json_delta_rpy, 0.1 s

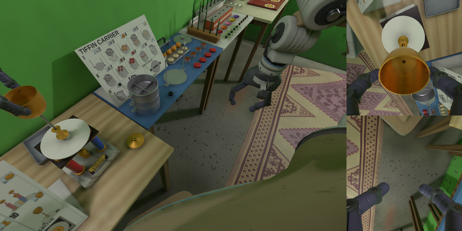R 270 -403 221, 6 7 -100, 79 61 9, 45, tips 0 -31 146, 0 31 147. L 455 151 363, 3 -17 -98, 99 17 0, 68, tips 0 43 146, 0 -42 146. Base. Camera 85 -37 623, 52 -28 -81, -48 -88 0

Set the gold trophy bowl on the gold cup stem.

{"left": {"position": {"x": 0.1, "y": -0.5, "z": -10.5}, "grip": 0.41}}
